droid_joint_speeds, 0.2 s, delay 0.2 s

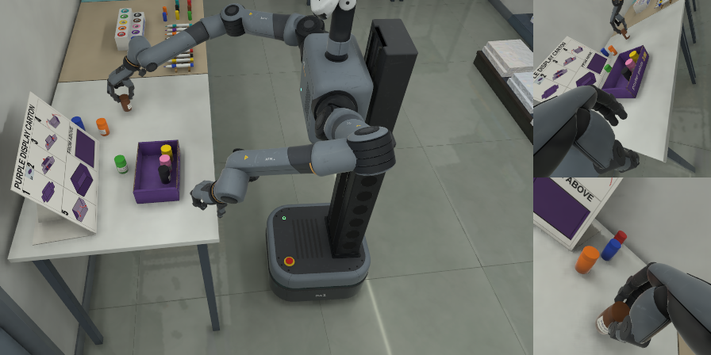R joints 76 49 -85 58 82 -39 24, 787 -280 883, 0 0 -100, 99 13 0, 28, tips 16 22 123, 25 66 125, 6 66 125, -13 40 60. L joints 25 125 -37 134 132 -26 -33, 438 322 951, 2 -1 -100, -73 69 -2, 52, tips 16 -12 124, 27 -81 125, 6 -81 124, -13 -40 66. Torso joints 616. Base. Camera 353 1104 1989, -6 -65 -76, -100 7 2

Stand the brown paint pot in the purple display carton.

[0.14, 0.15, 0.07, 0.62, -0.17, -0.19, 0.23, 0.87, 0.004, 0.007, 0.000, 0.000, -0.005, -0.001, 0.000, 0.000, 0.000, 0.000, 0.000, 0.000, -0.01, -0.01, 0.01, 0.00, -0.02, 0.00, 0.02, 0.46, 0.000, 0.000, 0.000, 0.000, 0.000, 0.000, 0.000, 0.000, 0.000, 0.000, 0.000, 0.000, 0.000, 0.000, 0.000, 0.00]
